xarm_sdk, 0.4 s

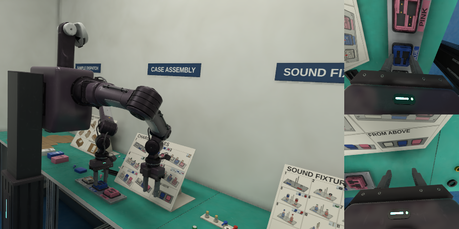R 275 -381 82, -1 0 -100, 0 -100 0, 57. L 215 -81 42, 0 0 -100, -100 1 0, 44. Base. Camera -440 -1076 550, 76 64 -12, 65 -75 8
right.set_servo_cartesian([275.3, -381.1, 82.4, -179.9, 0.3, 0.2])
right.set_gripper_position(439)
left.set_servo_cartesian([215.1, -80.5, 42.0, -179.9, 0.1, -90.4])
left.set_gripper_position(338)
base.move(0.0, 0.0, 0.0)

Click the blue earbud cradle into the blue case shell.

right.set_servo_cartesian([274.6, -380.2, 83.7, -180.1, 0.2, 0.2])
left.set_servo_cartesian([214.1, -80.2, 54.9, -179.9, 0.1, -90.3])
left.set_gripper_position(277)
